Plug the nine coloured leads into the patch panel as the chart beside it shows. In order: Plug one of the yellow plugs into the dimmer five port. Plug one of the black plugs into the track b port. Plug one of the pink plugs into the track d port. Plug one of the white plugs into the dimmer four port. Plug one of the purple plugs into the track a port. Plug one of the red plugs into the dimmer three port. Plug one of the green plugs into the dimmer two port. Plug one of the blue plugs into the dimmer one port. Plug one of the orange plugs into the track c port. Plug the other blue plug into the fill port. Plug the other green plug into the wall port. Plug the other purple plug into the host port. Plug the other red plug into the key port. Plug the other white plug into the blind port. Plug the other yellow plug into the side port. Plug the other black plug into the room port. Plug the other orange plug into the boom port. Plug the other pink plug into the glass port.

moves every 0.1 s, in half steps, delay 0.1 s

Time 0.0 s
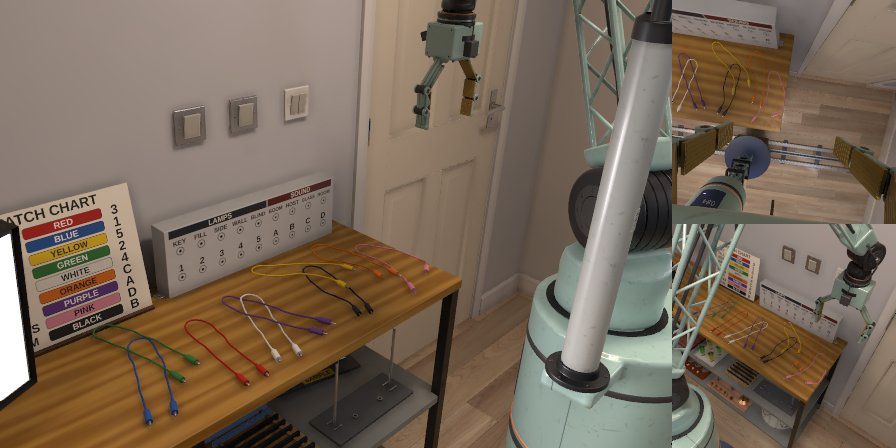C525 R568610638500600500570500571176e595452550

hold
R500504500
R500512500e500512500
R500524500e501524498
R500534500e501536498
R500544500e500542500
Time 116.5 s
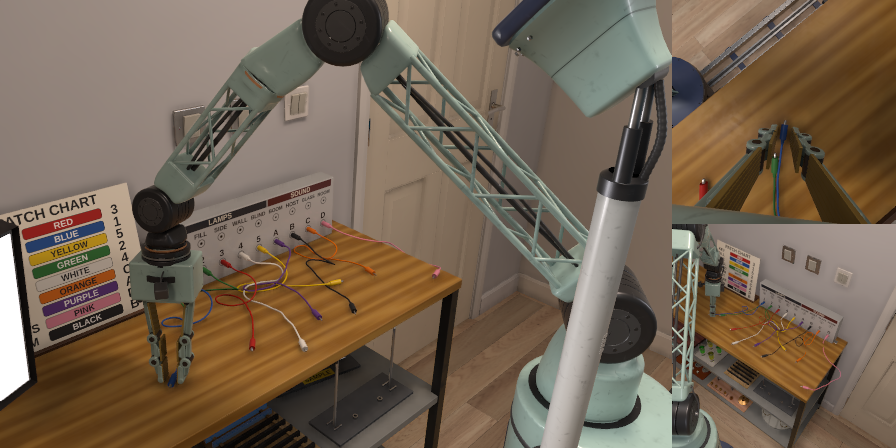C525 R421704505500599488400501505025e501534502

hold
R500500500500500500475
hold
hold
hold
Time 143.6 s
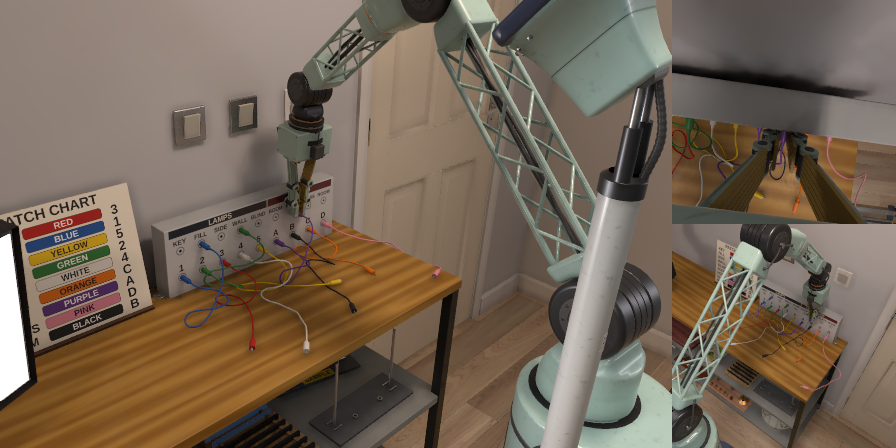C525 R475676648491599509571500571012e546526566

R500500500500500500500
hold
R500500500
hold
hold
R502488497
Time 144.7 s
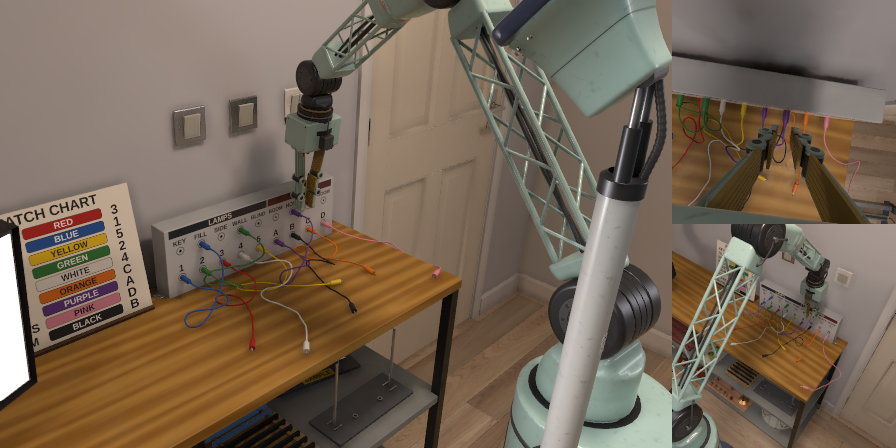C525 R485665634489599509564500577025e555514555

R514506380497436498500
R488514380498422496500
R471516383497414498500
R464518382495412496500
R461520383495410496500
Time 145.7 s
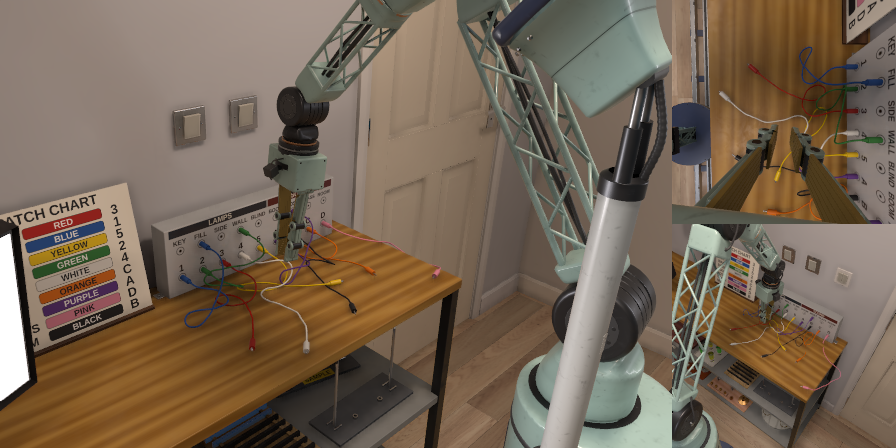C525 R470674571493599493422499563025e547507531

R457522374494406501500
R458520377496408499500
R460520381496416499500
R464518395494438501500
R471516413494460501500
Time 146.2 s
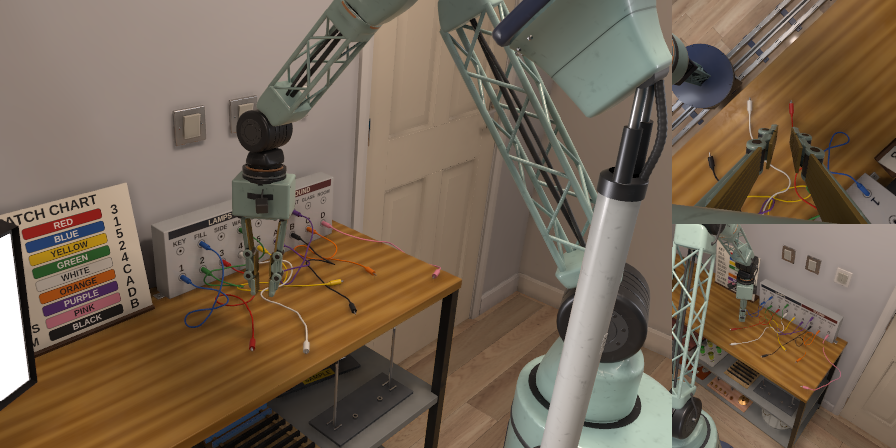C525 R461679541501599490400501498025e536510519

R477510437494480501500
R485508461
R493504482
hold
hold
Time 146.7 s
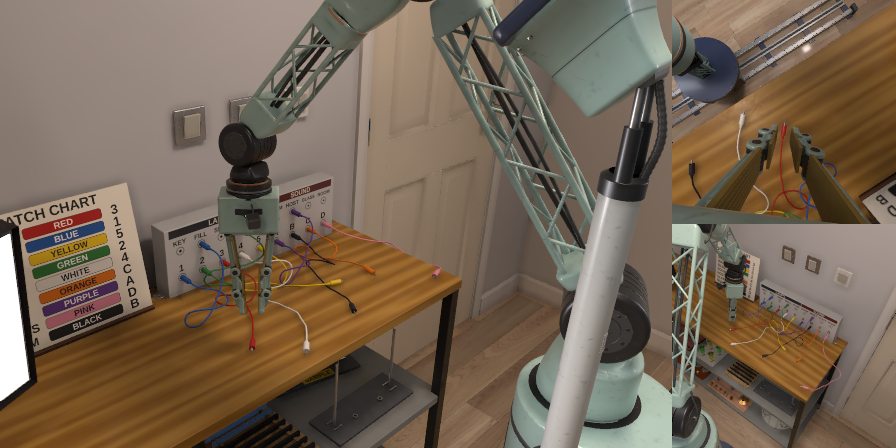C525 R458680534501599488400500492025e532510515

hold
hold
R499522504
R498544509
R496570512
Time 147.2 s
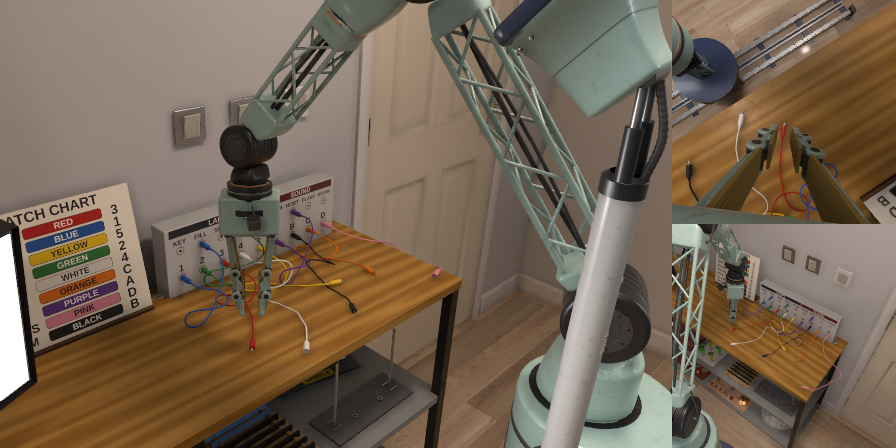C525 R458687535501599487400500492025e530513517

R496576512
R497576510
R501562506
R502544501
R500530500
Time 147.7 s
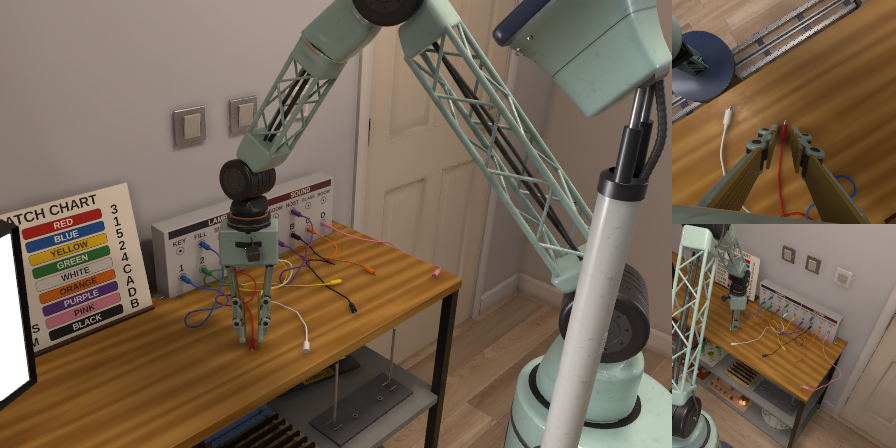C525 R457702537502599487400501492025e519522522

R500514500
hold
hold
R500502500502500501475
hold
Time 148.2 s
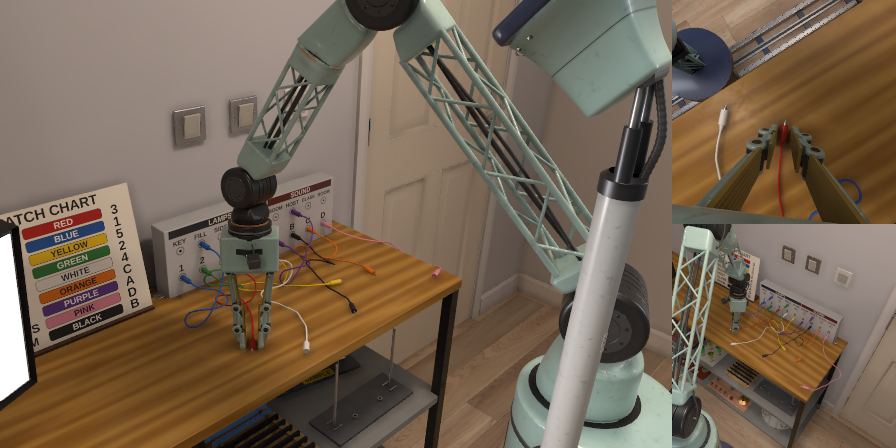C525 R457704537501599488400500492025e518523522

R500500500500500500500
hold
R500500500
hold
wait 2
R500478500500502500500
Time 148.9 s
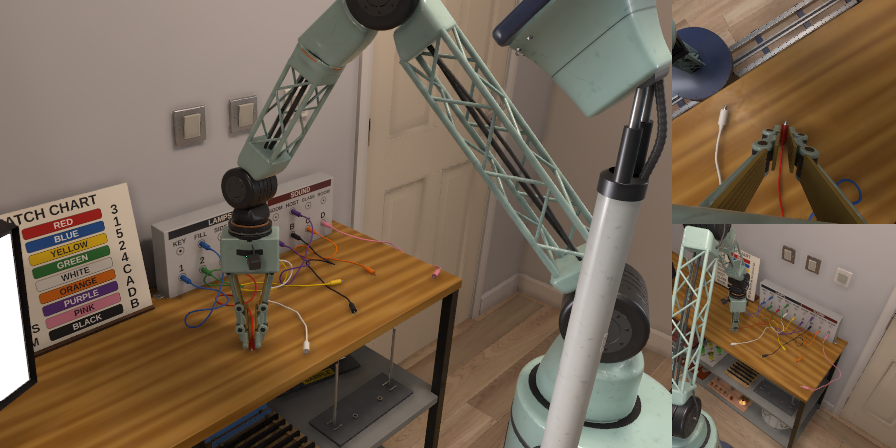C525 R457704537501599488400500492012e518523522

R499452502500508500500
R491428508500536500500
R481424518500566500500
R474434528498580499500
R470450533498580499500
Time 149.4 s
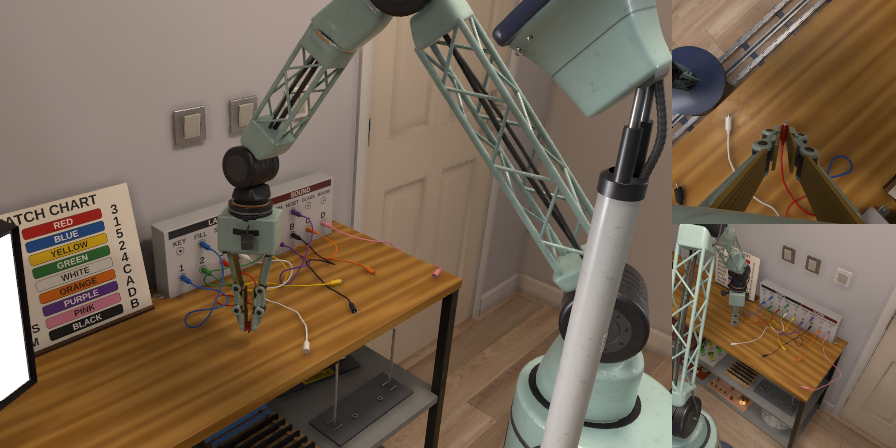C525 R454688540496599489405500532012e528514520

R465464536500580500500
R465472539500580500500
R463476542502578501500
R463478542502576501500
R463478539502576501500
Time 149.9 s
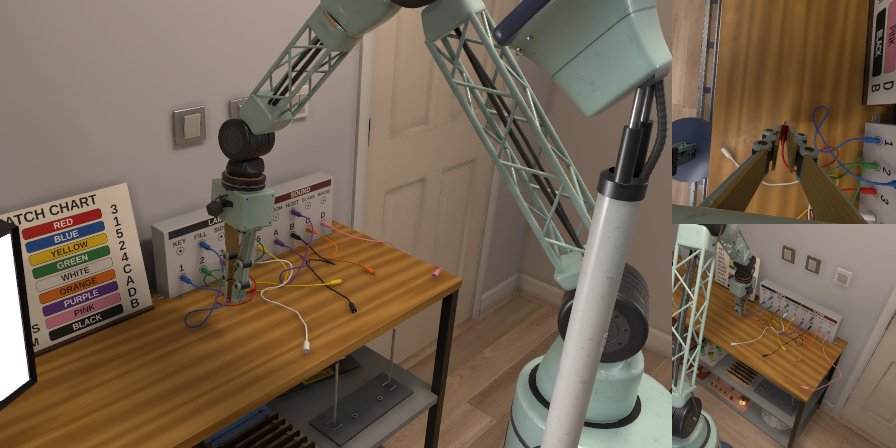C525 R445680551490599493451501587012e530514521

R464482538502574501500
R463484539502572501500
R463484539502572501500
R463488539503572500500
R463490539504572501500
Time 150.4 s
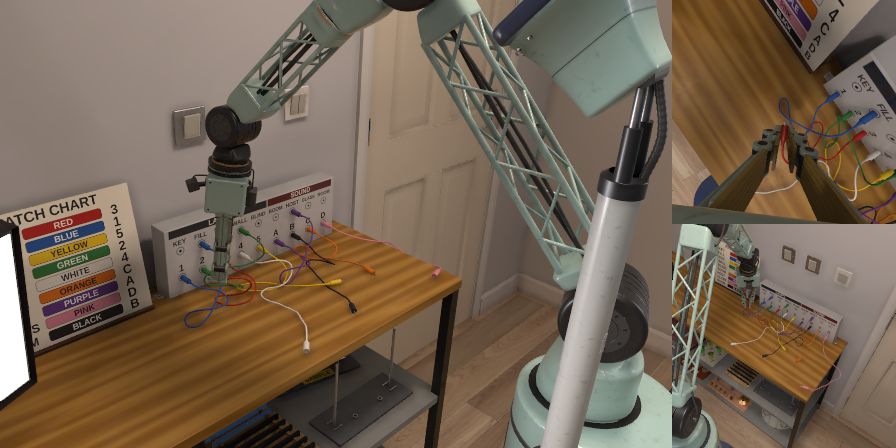C525 R435675561489599501516501599012e527516523

R458494541504572501500
R456496544502574501500
R452498549502568501500
R448504556502546501500
R445506556503522502500
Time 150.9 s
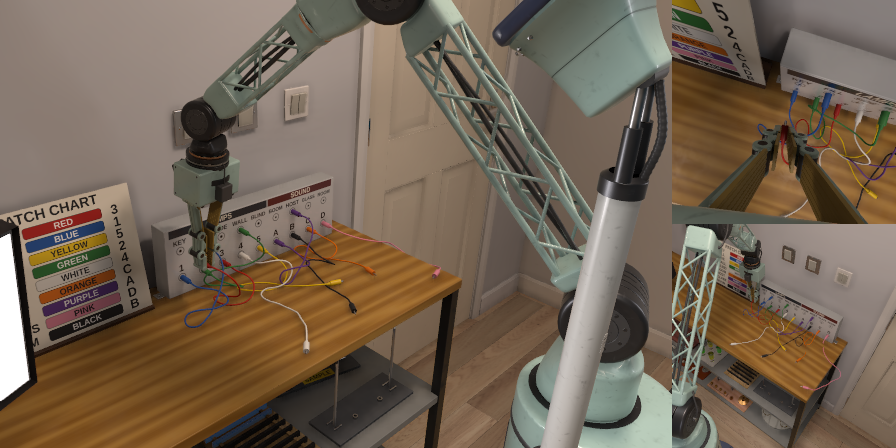C525 R425674572492599507566500575012e518524527

R455510546503508502500
R470506530
R485502513
hold
hold
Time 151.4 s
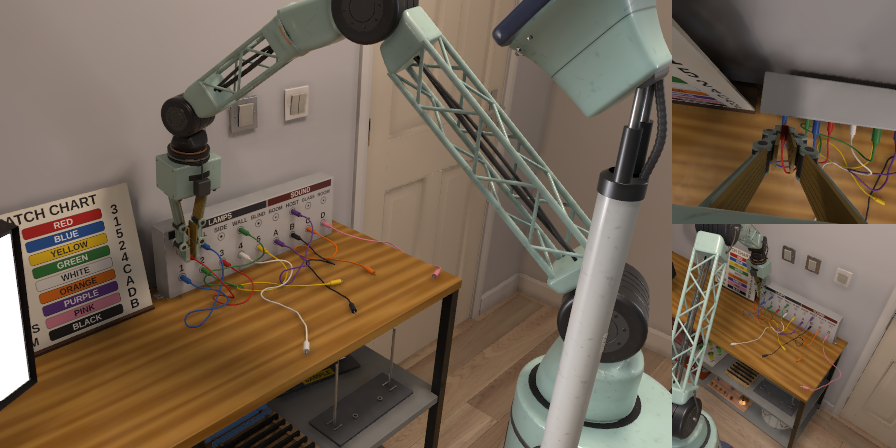C525 R416676581492599509571500571012e514530531

hold
R500500500
hold
hold
hold
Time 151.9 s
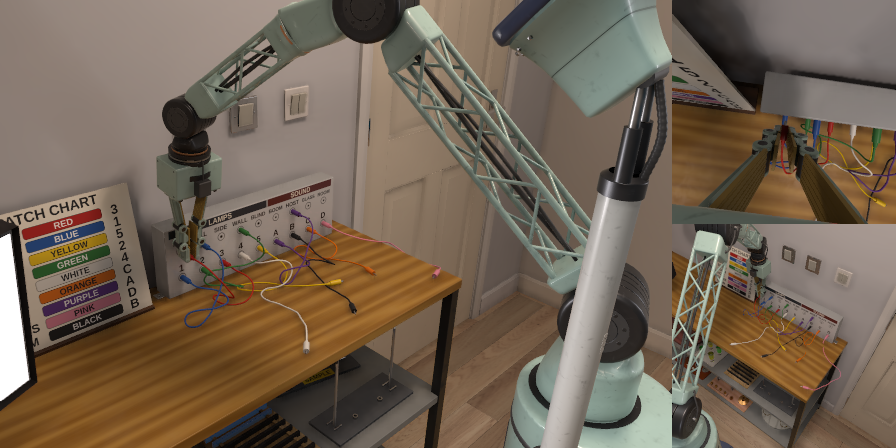C525 R416676581491599509571500571012e514529530

R499500502
R495500504
R492500507
R491500508
R493500510
R491500508
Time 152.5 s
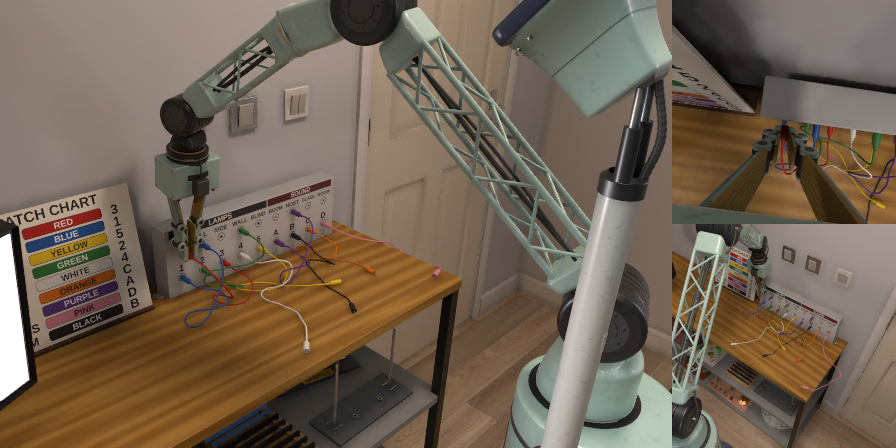C525 R414676582492599509571500571012e513531532

R491500508
R491500508
R490500510
R487500510
R486500512
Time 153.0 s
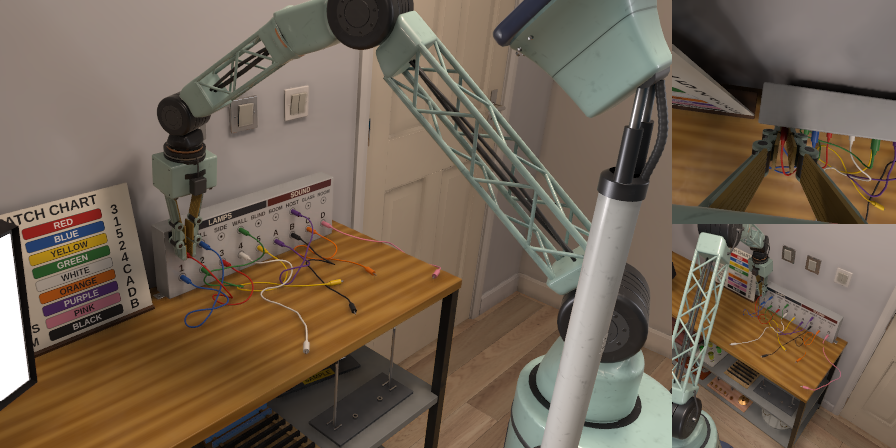C525 R413676584492599508571499571012e511533533

R486500512
R486500512
hold
hold
R495500504
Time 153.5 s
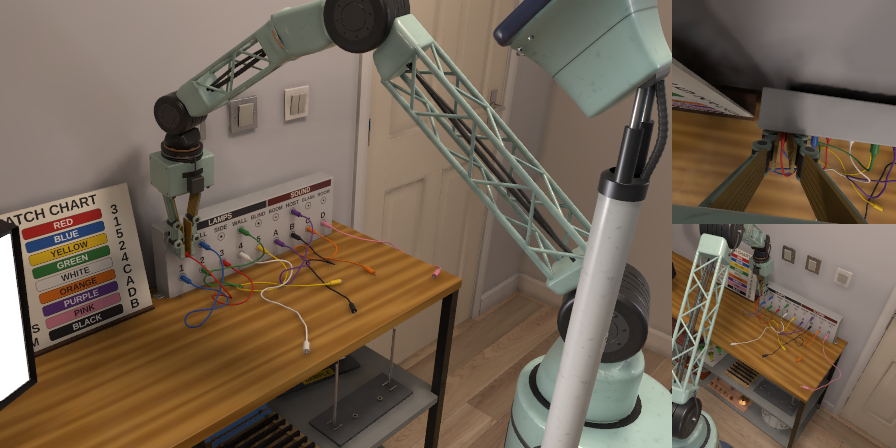C525 R412676584493599508571499571012e510534533

R500500500
R501500498
hold
hold
R500498500498500499513
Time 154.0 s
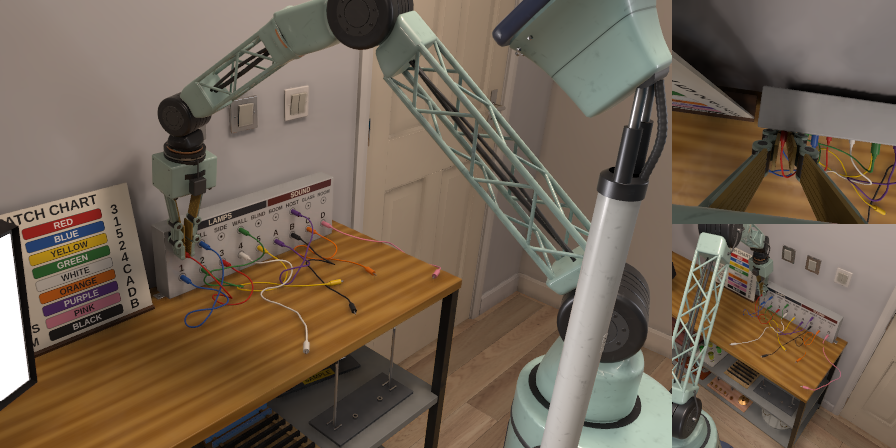C525 R412676584492599509571500571012e511533533

hold
hold
hold
R502490497
R508466493
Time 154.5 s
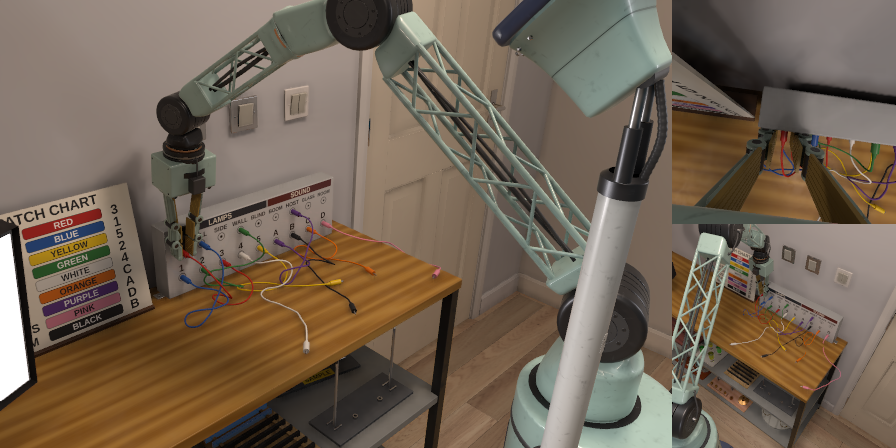C525 R412676584492599508571500571025e512532533

R527450475502498501500
R554448446500492500500
R572466429500474500500
R575486434500450500500
R574504443500434497500
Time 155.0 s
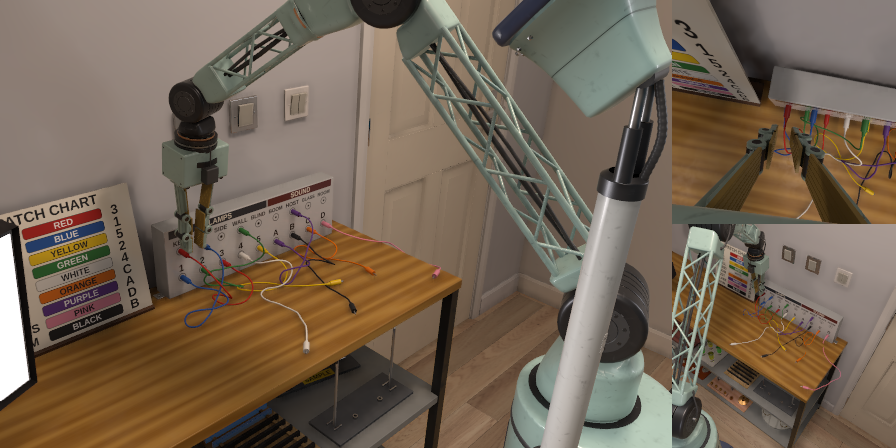C525 R426666572488599508556500583025e526517524

R569510449498428496500
R564512456496426495500
R563514460496428495500
R563516460497428498500
R563516460497428498500
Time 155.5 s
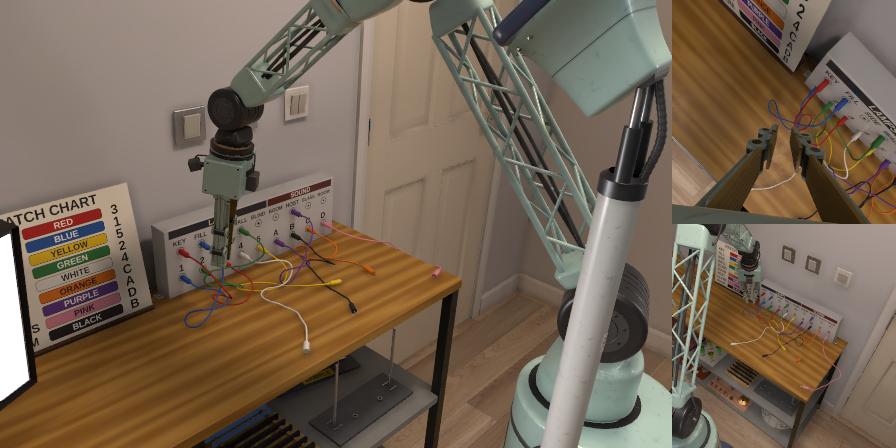C525 R443669560487599500494499600025e536509520

R563518463498428496500
R563518463498428496500
R563516463497428498500
R563518463497428498500
R566518460500424497500
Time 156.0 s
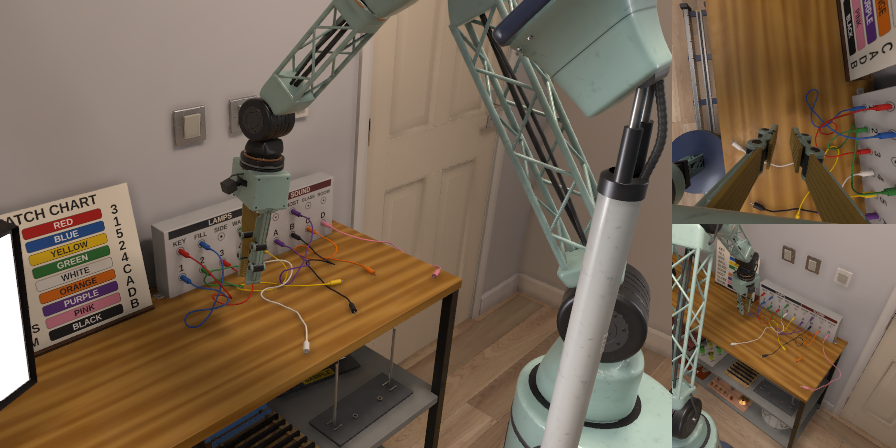C525 R460673550490599492433499575025e543505519

R568518457500422497500
R571518456498420496500
R573520457498422496500
R573520457500430497500
R569518459500444497500
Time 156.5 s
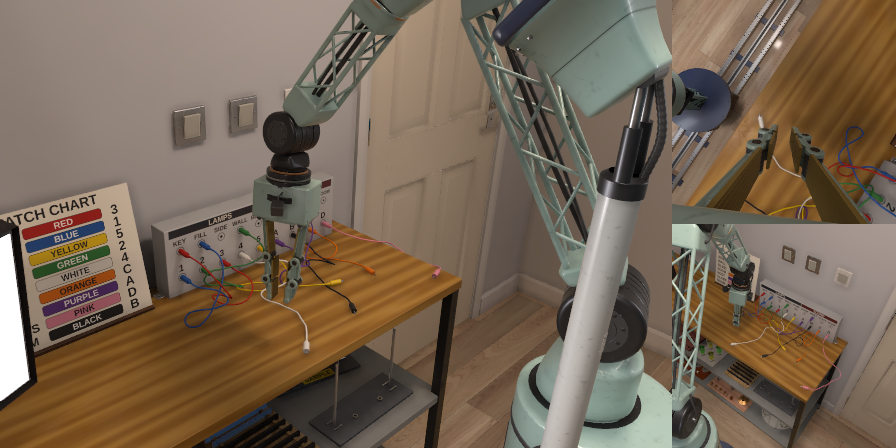C525 R477678539496599489402499520025e548502515

R554514468498466496500
R537510478498484496500
R518504489
hold
hold
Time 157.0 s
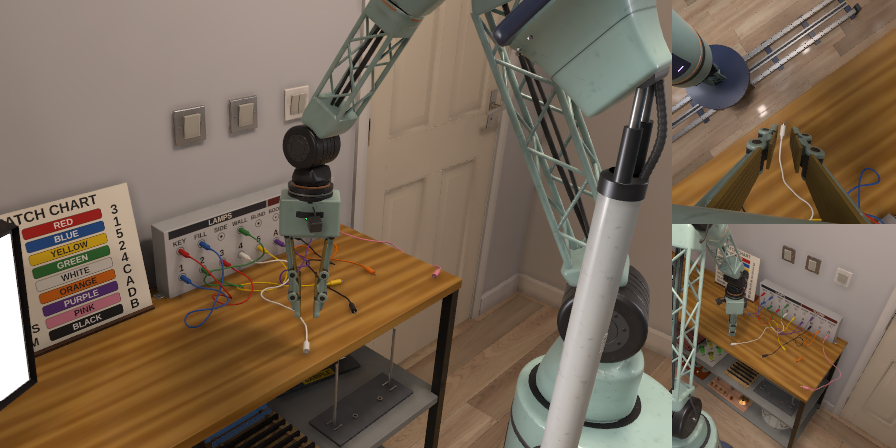C525 R487680533500599488400499497025e550501514

hold
hold
R501522506
R499544512
R496568515
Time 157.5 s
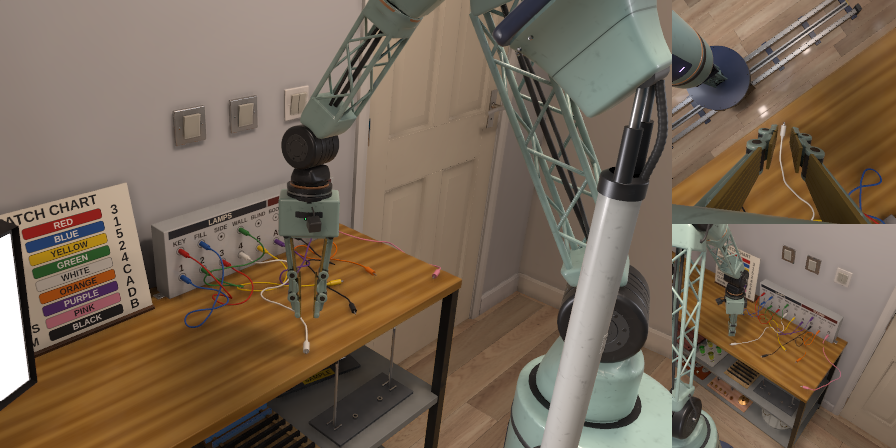C525 R487683534501599488400500498025e546503516

R499578514500502500500
R500576510
R499562504
R500542500
R500530500
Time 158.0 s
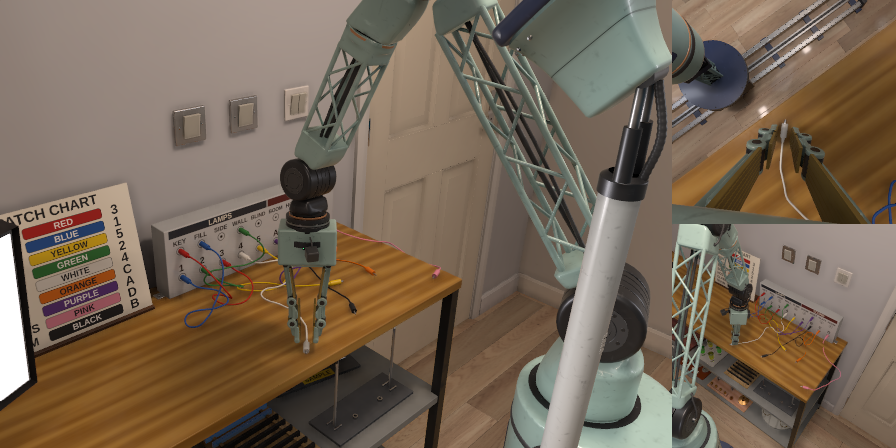C525 R487701536501599487400501499025e533513524

R501514498
hold
hold
R500502500502500501475
hold
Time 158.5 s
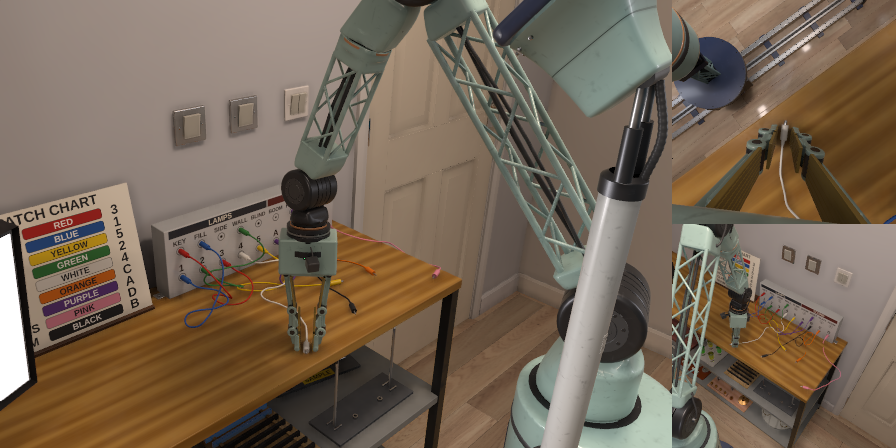C525 R487704536500599488400500499025e532513524

R499500502500500500500
hold
hold
hold
hold
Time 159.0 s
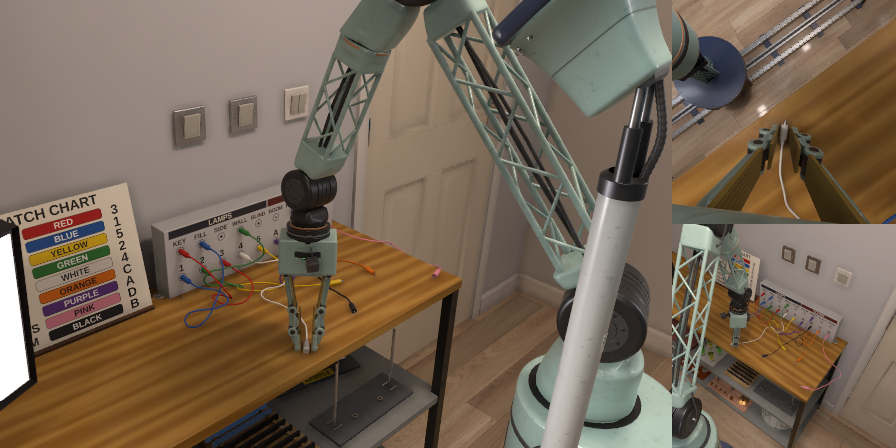C525 R487704536500599488400500499013e532513524

hold
hold
hold
R500476500
R499448504500506500500
R497420528500528500500
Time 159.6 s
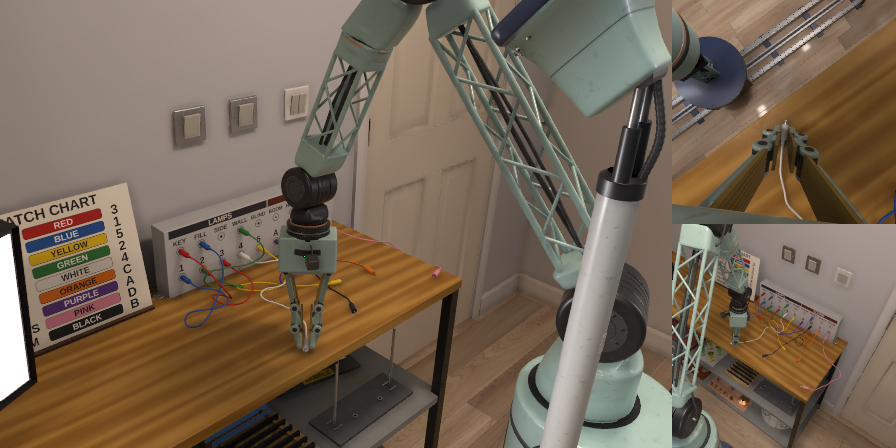C525 R487697537499599488400500502012e536510522

R492414554500554500500
R488430582498578499500
R484454601498592499500
R480474608498594499500
R483476605503590500500
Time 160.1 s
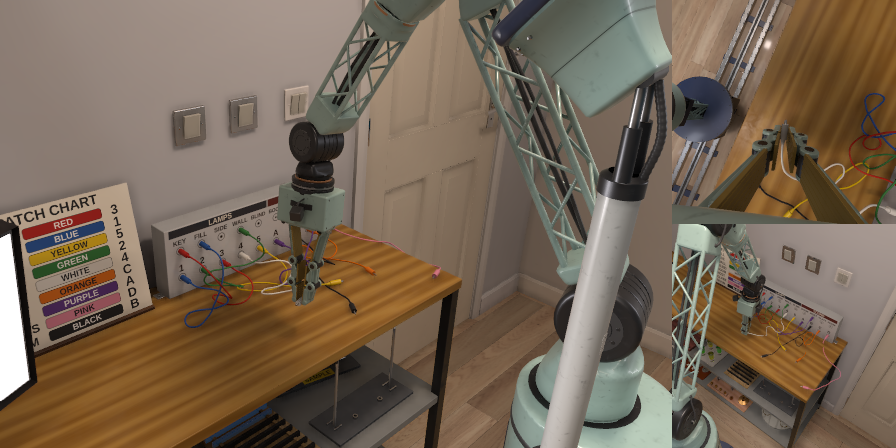C525 R483683557493599489423501563012e549505527

R484480601506586499500
R484482596506584499500
R484482593504582501500
R484482591503580500500
R484482591503578500500
